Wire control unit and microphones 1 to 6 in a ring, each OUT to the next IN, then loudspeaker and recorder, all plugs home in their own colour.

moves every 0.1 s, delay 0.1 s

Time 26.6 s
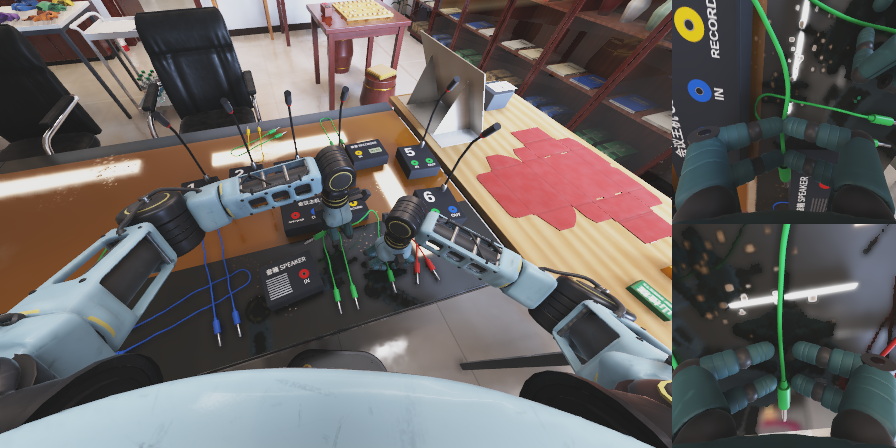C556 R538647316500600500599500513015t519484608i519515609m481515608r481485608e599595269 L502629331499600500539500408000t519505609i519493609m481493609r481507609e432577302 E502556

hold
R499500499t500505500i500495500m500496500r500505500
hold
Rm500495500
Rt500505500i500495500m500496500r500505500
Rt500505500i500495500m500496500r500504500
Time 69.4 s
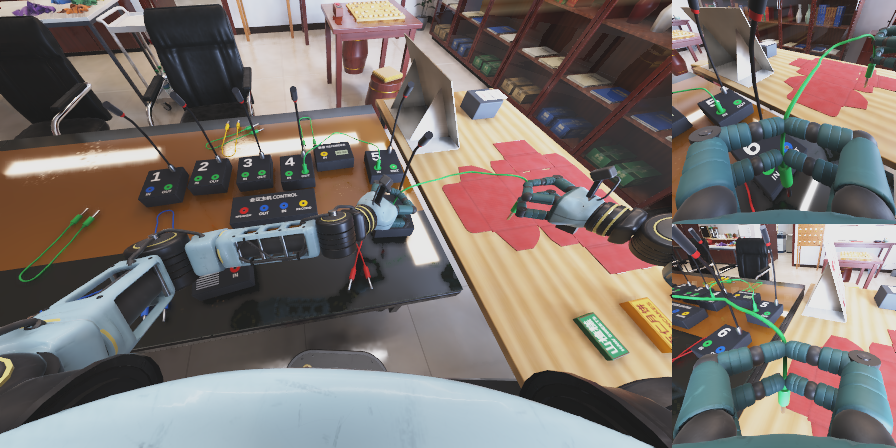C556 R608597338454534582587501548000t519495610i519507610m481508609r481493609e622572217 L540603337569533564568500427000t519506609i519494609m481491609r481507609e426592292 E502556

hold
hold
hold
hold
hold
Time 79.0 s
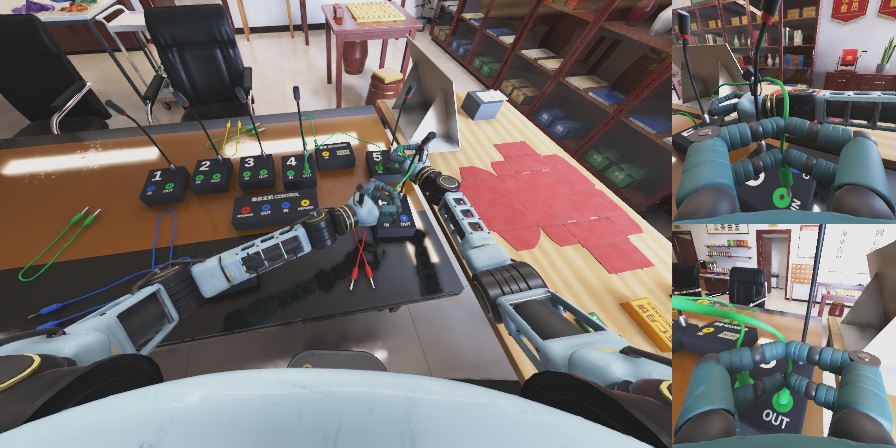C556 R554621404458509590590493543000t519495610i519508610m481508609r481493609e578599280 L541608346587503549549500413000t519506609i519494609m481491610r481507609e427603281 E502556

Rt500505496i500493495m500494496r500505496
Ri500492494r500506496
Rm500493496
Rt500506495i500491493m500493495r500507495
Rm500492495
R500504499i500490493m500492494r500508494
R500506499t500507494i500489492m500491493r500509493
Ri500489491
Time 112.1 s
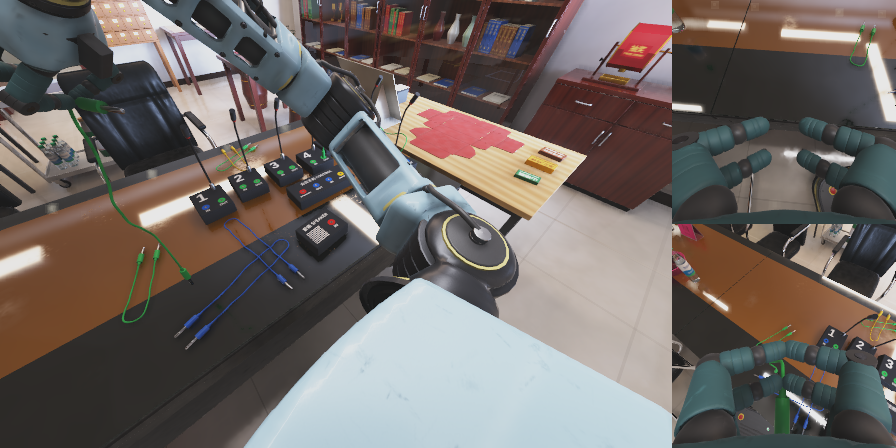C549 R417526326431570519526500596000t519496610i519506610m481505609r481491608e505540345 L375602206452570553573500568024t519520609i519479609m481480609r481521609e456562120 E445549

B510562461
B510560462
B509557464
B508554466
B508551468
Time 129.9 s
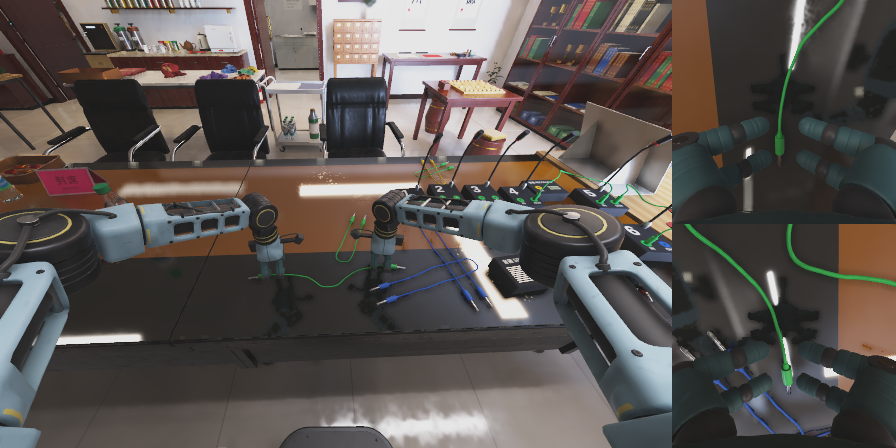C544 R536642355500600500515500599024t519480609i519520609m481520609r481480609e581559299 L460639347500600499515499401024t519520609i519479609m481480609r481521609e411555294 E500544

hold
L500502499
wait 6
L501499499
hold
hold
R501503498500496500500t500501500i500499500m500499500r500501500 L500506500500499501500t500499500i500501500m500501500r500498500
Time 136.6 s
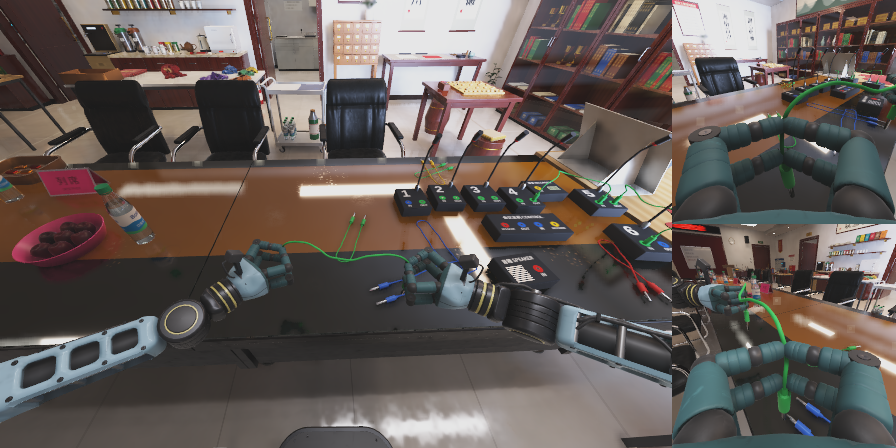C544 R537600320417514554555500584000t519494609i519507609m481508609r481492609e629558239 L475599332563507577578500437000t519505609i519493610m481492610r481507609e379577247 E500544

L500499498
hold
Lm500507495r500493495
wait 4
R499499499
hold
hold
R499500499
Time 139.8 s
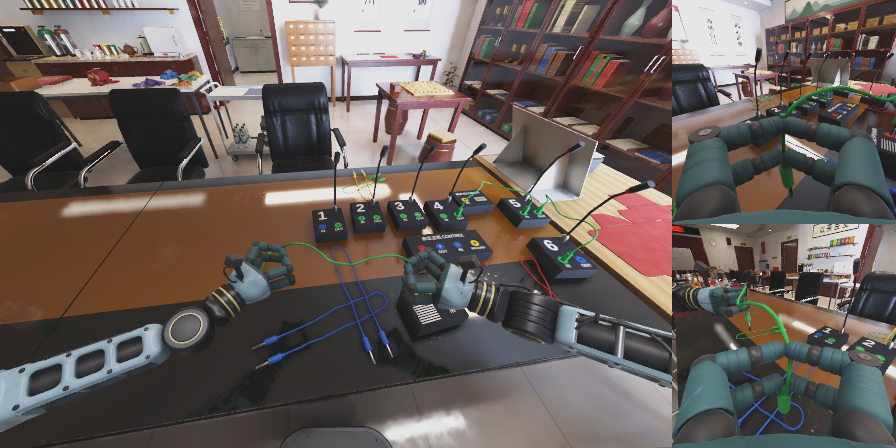C544 R537600320417513554554500584000t519494609i519507609m481508609r481492609e629558239 L475599331560504580580500440000t519505609i519493610m481492610r481507610e380579247 E500544

B531444488
B529448489
B526453490
B523458491
B520464492
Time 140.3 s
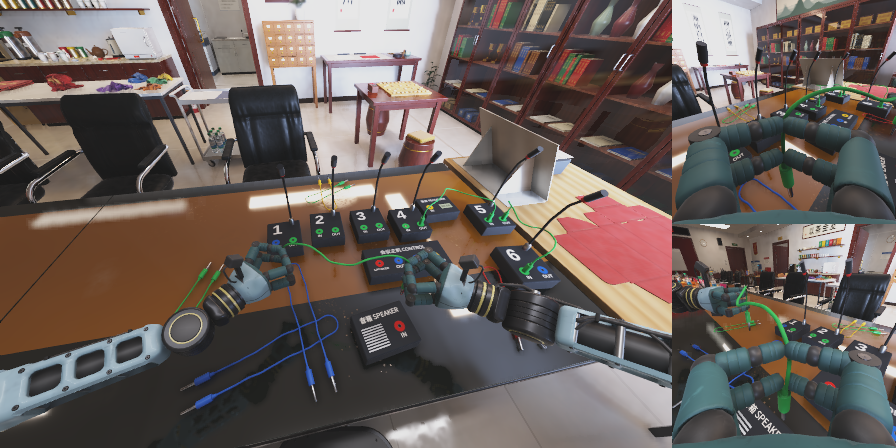C544 R536600320417513554554500584000t519494609i519507609m481508609r481492609e628558239 L475599331560504580580500440000t519505609i519493610m481492610r481507610e379579246 E500544

B517471494
B513478495
B509484497
B504491498
hold
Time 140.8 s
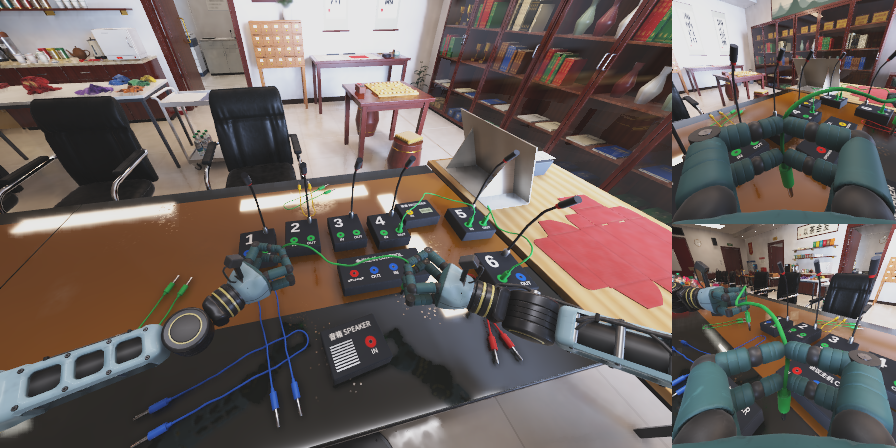C544 R536600319417513554554500584000t519494609i519507609m481508609r481492609e628558239 L475599331560504580580500440000t519505609i519493610m481492610r481507610e379579246 E500544

hold
hold
hold
hold
hold
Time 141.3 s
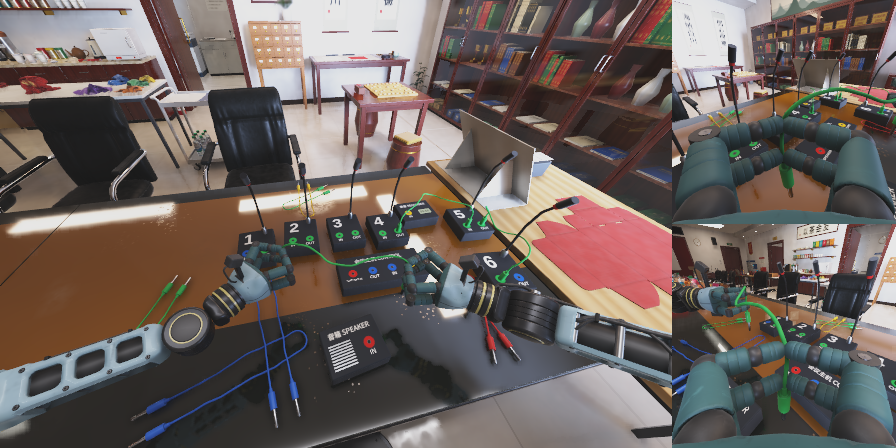C544 R537599320417513554554500584000t519494609i519507609m481508609r481492609e629558240 L475599331560504580580500440000t519505609i519493610m481492610r481507610e380579247 E500544

hold
hold
hold
hold
R488506498 L493496489500504500500
R477512497 L484492478500508500500
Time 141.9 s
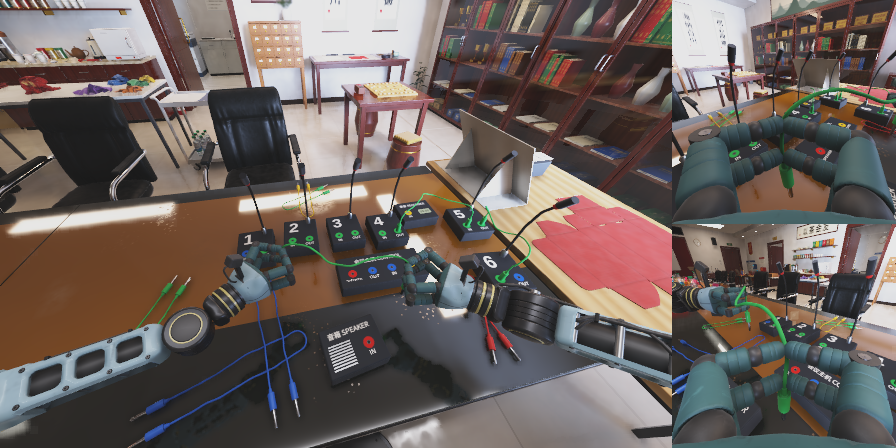C544 R537599320417513554554500584000t519494609i519507609m481508609r481492609e629558239 L475599331560504580580500440000t519505609i519493610m481492610r481507610e379579247 E500544

R468517497 L474489464501513500500
R466518497 L467488454501517500500t500495496i500508494m500508494r500492494
R472515497i500494495m500493495r500507495 L463489446501522500500t500494495i500509493m500509493r500491493
R480511497t500504497i500493495m500492494r500508494 L468492445500525501500i500510492m500510492r500490492
R489506498t500505496i500492494m500490493r500510493 L491500473499520501500t500493494i500511491m500511491r500489491
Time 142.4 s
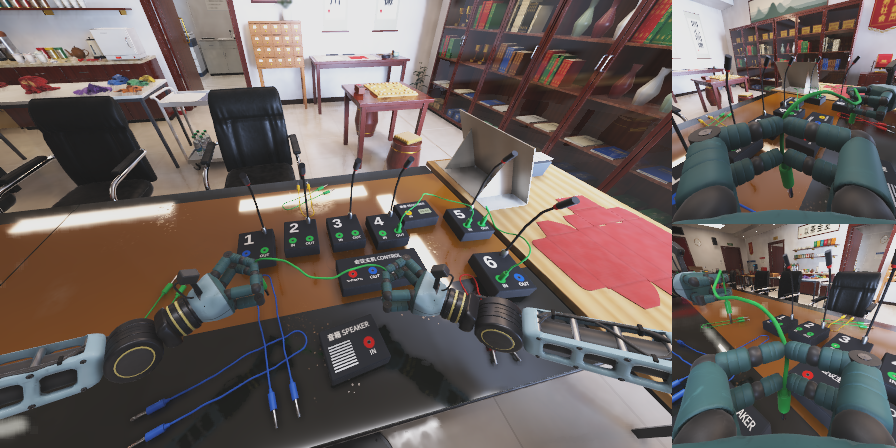C544 R525606319417513554554500584000t519494608i519507609m481508609r481492609e627563250 L463595317573502568568502427000t519505609i519493610m481492610r481507610e374555239 E500544

Rt500503498i500495497m500494496r500506496 L518508511500511502500t500492494i500512490m500512490r500488490
L537513544502500502500m500513490
R499500500500500499500 L545515561503493502500i500512491m500512491r500489491
L548514566502490502500i500513490m500513490r500488490
L551514567502489502500
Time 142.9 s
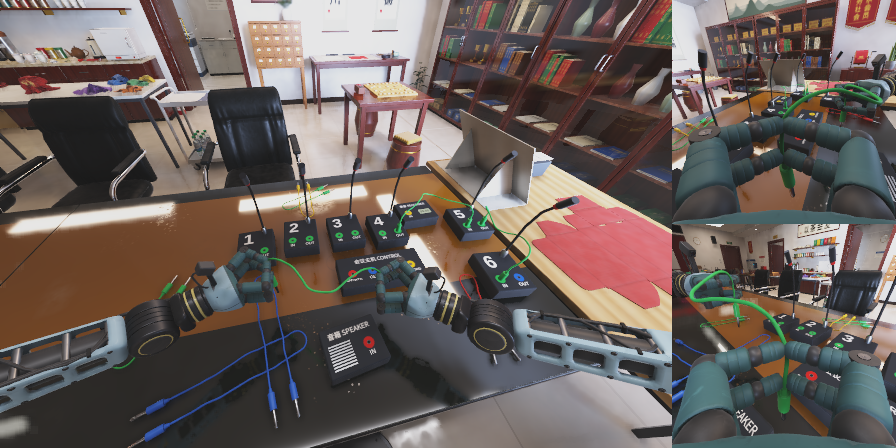C544 R523607319417514554554500584000t519494609i519507609m481508609r481492609e626564252 L472599325579503561561504421000t519505609i519493610m481492610r481507609e375565241 E500544

L551514567501488502500
L550515567501488502500t500492493
L550516568501488502500
L551516568501488502500
L553515567501490502500
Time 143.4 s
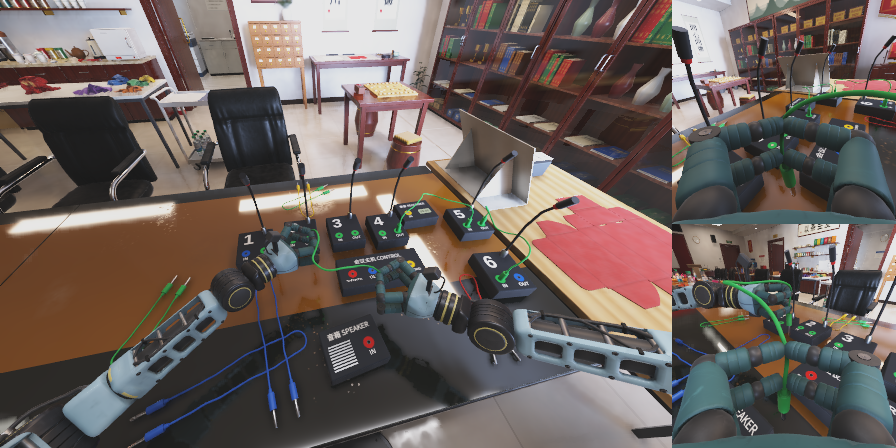C544 R523607319417514554554500584000t519494609i519507609m481508609r481492609e626564252 L491605352569503572572508431000t519505609i519493610m481492610r481507609e402608251 E500544

L553514565501491502500
L551513561501493502500
L548511556
L540509547500497501500
L532506538
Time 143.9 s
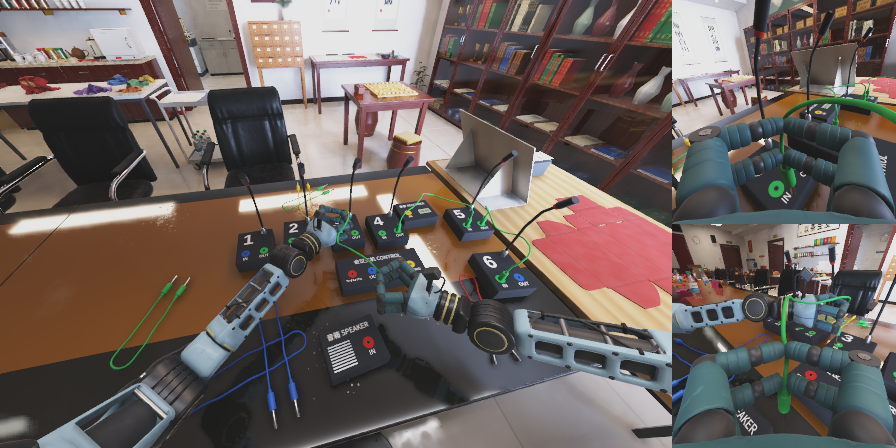C544 R523607319417514554554500584000t519494609i519507609m481508609r481492609e626564252 L511611377562503579578510438000t519505609i519493610m481492610r481507609e433614268 E500544

L522504527
L514501518
L507500509
hold
L500499501t500494495i500509493m500509493r500491493
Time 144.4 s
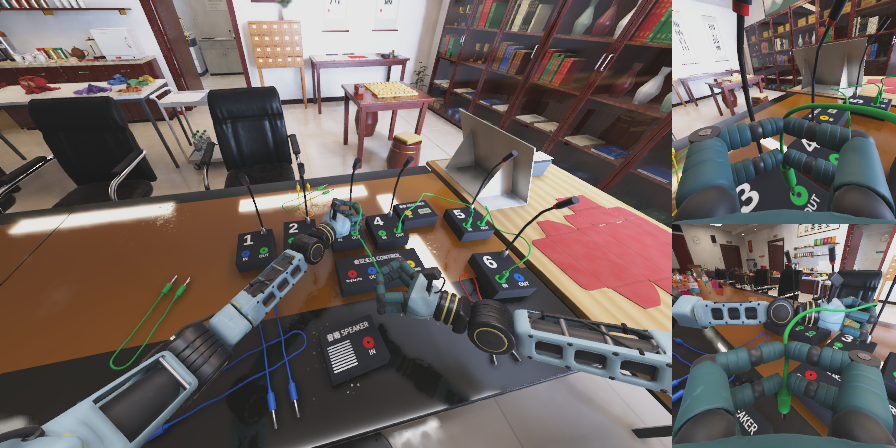C544 R523607319417514554554500584000t519494609i519507609m481508609r481492609e626564252 L518612386561503579579510439000t519505609i519493610m481492610r481507609e442607279 E500544

Lt500496497i500506495m500507495r500494495
hold
hold
hold
hold
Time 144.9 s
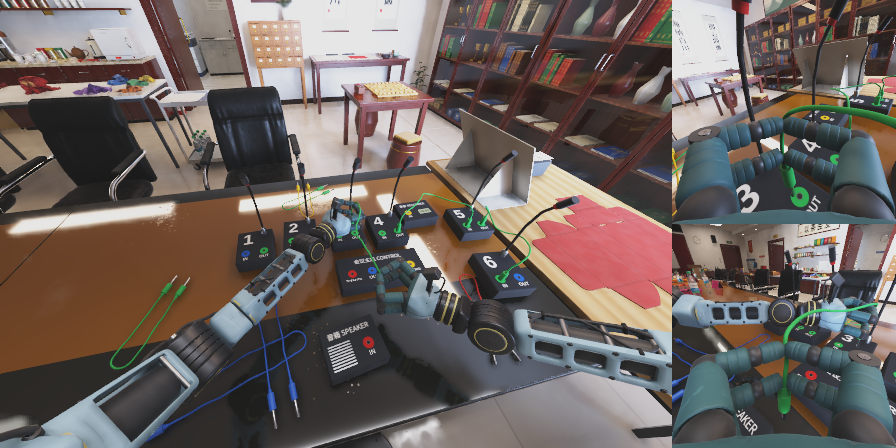C544 R523607319417514554554500584000t519494609i519507609m481508609r481492609e626564252 L519612387561504579579510439000t519505609i519493610m481492610r481507610e442606279 E500544

hold
hold
R498499498
hold
hold
R499499499 L498499498
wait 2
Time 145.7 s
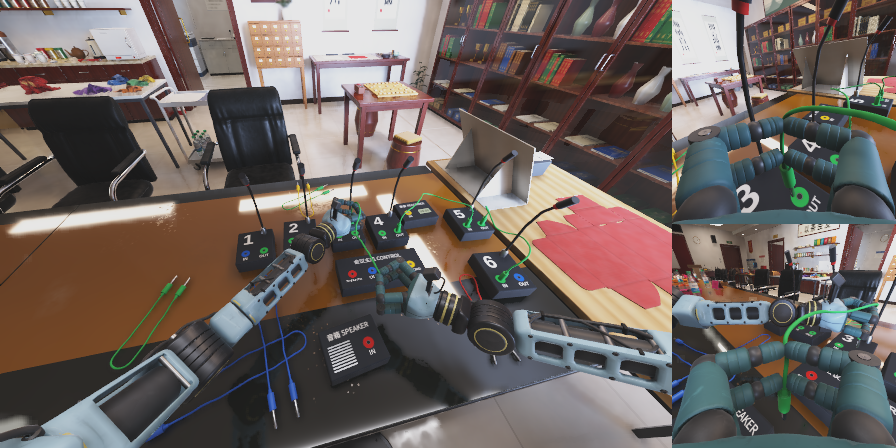C544 R523607319417514554554500584000t519494609i519507609m481508609r481492609e626564252 L519612387561504579579510439000t519505609i519493610m481492610r481507609e442606279 E500544

L499499499
L500499499
L504500497500500502500
L507501496500500504500
L508502495499500505500
L507503497
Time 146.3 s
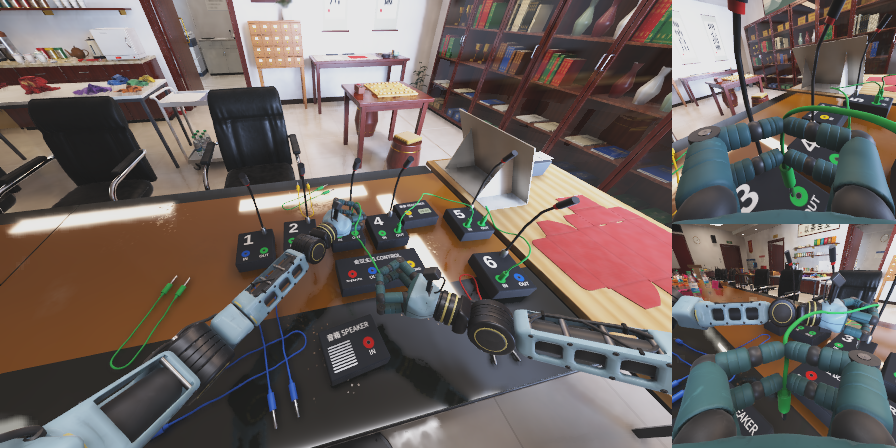C544 R523607319417514554554500584000t519494609i519507609m481508609r481492609e626564252 L520613386561505579579512439000t519505609i519493610m481492610r481507609e444607278 E500544

L504504499
L502506500500499501500
L501506501
L502506501
L502506501
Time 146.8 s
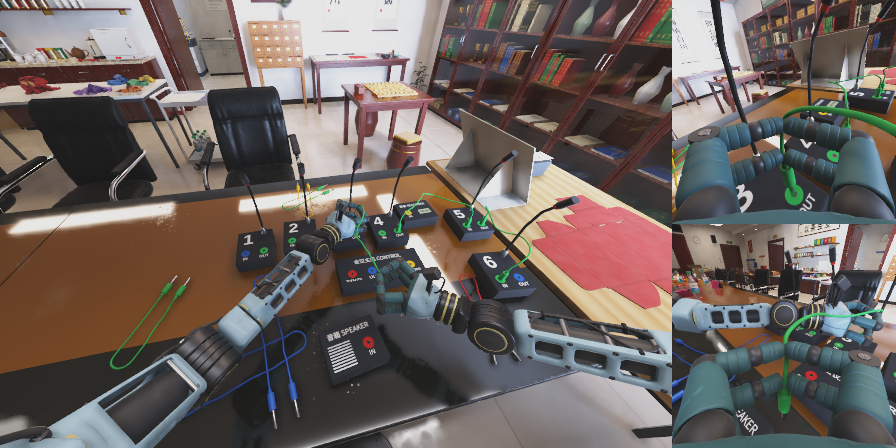C544 R523607319417514554554500584000t519494609i519507609m481508609r481492609e626564252 L522615386560507580579514440000t519505609i519493610m481492610r481507609e447607278 E500544

L501505501
L500505500
L499505499
hold
hold
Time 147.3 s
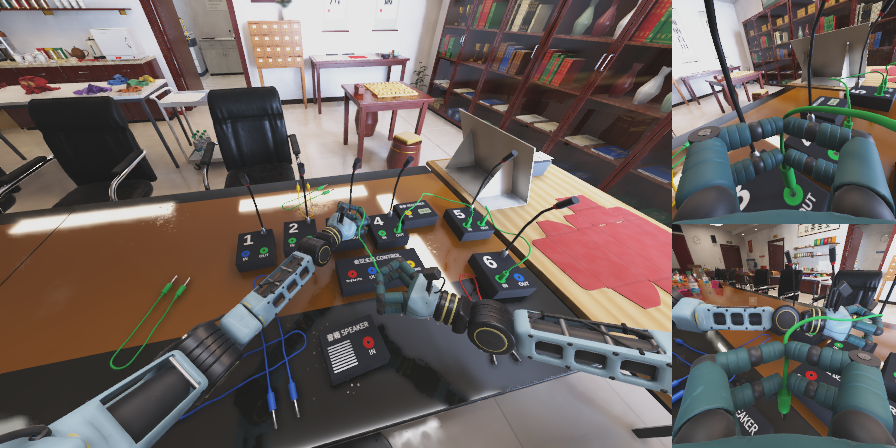C544 R523607319417514554554500584000t519494609i519507609m481508609r481492609e626564252 L522617387560507580579514440000t519505609i519493610m481492610r481507609e447606279 E500544

hold
hold
L500504499
L500509499
L500514499
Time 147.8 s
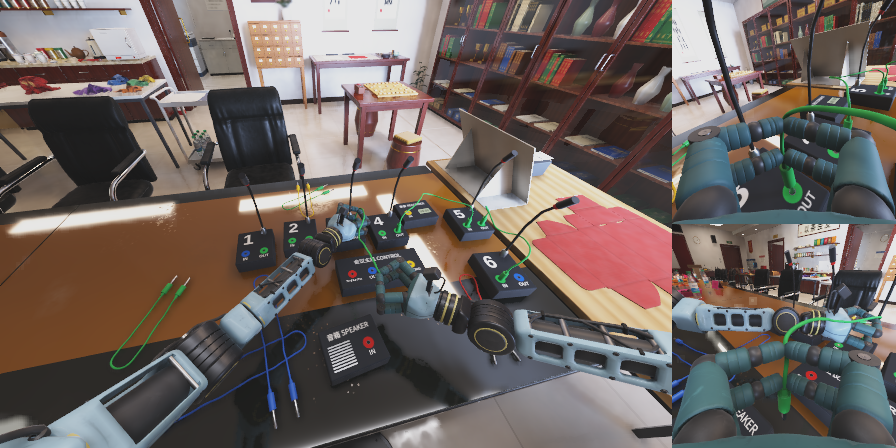C544 R523607319417514554554500584000t519494609i519507609m481508609r481492609e626564252 L522619387560507580579514440000t519505609i519493610m481492610r481507609e447606279 E500544

L500516499t500495497i500507495r500492495
L500516499t500494496i500508494m500508494r500491494
L499517499i500510493m500510493r500490493
L499517500t500493495i500511492m500511492r500489492
L498514500t500492494i500512491m500512491r500488491
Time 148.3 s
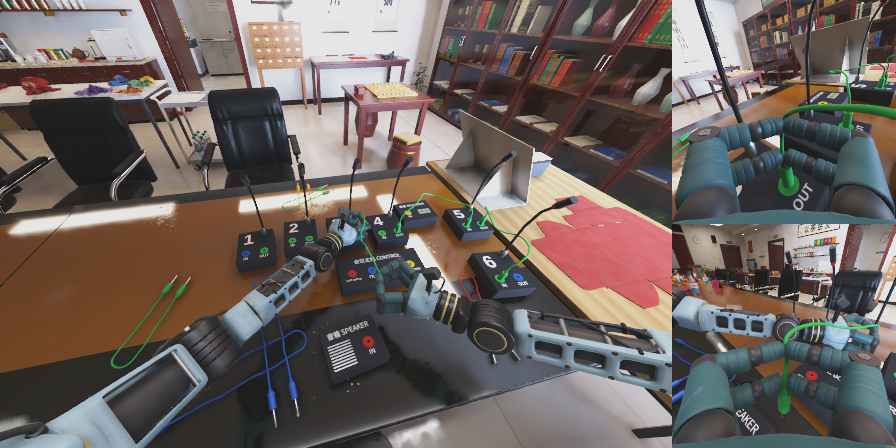C544 R523607319417514554554500584000t519494609i519507609m481508609r481492609e626564253 L523624387560507580579514440000t519505609i519493610m481492610r481507609e447605282 E500544

R499500500 Lt500492493i500513490m500513490r500487490
hold
hold
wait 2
L498511500
L498513500
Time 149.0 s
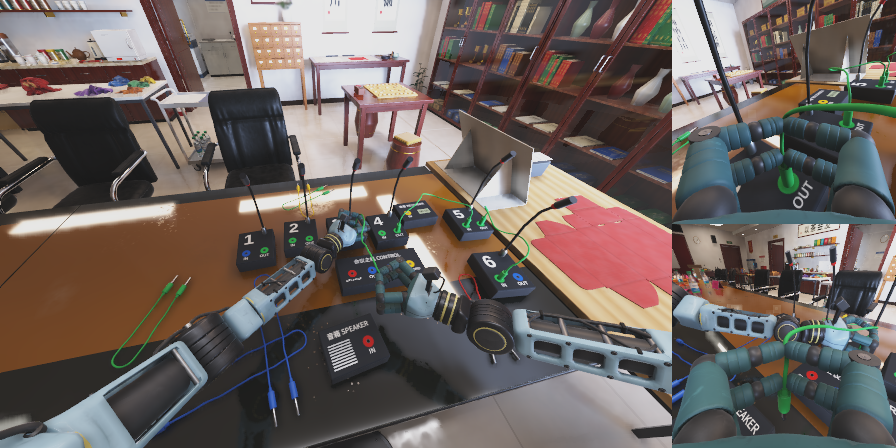C544 R523607319417514554554500584000t519494609i519507609m481508609r481492609e626564254 L523624388560507580579515440000t519505609i519493610m481492610r481507609e447604283 E500544

hold
L498512500
L498506500
L498501500t500492494i500512490r500488490
L498500500t500497496i500507493m500507493r500493493
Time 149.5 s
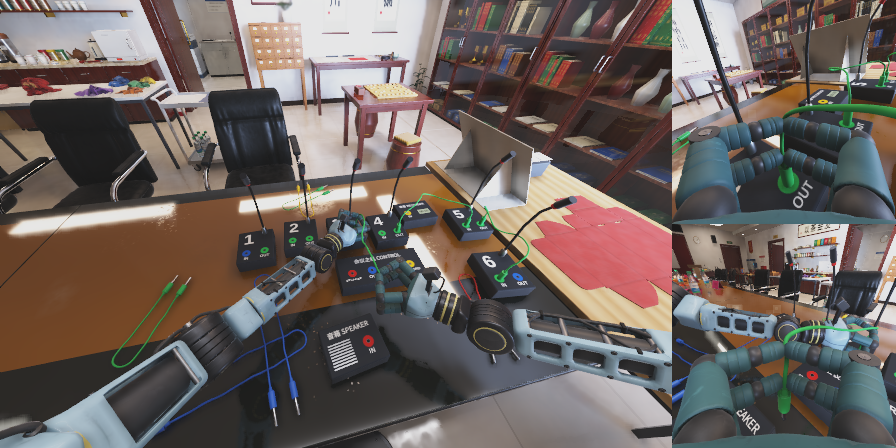C544 R523607320417513554554500584000t519494609i519507609m481508609r481492609e626564254 L523624388560507580579515440000t519505609i519493610m481492610r481507609e447604283 E500544

L498500500t500507499i500496498m500497498r500504498
Lt500514500i500488500m500489500r500512500
Lt500515501i500486501m500487501r500513501
Lt500513501i500489501m500489501r500512501
Lt500505500m500495500r500506500
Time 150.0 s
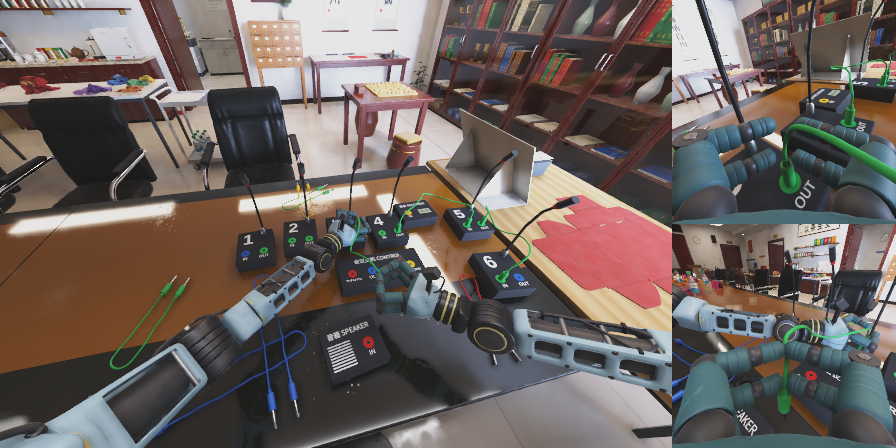C544 R523607319417514554554500584000t519494609i519507609m481508609r481492609e626564252 L523624387560508580579514440019t519519609i519483609m481483609r481517609e447604281 E500544

Lt500501500r500502500
Lt500498500r500499500
Lr500499500
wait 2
R502497499502505503500 L493497488
R505494499504510506500 L485494477501501500500
